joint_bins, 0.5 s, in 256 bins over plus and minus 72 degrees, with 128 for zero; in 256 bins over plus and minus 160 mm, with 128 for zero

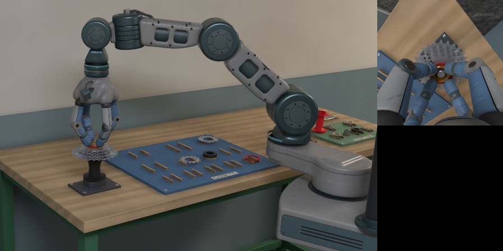R joints 17 -51 42 54 2 83 55, 628 225 124, 0 0 -100, 92 -40 0, 24, tips 0 -20 158, 23 0 158, 0 23 158, -21 0 157. Torso joints 508. Base. Camera -258 1447 605, 44 -85 -28, -88 -47 5

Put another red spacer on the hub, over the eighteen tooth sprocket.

128 128 128 128 128 128 128 89 128 107 131 150 128 132 128 151 132 107 128 132 128 128 128 128
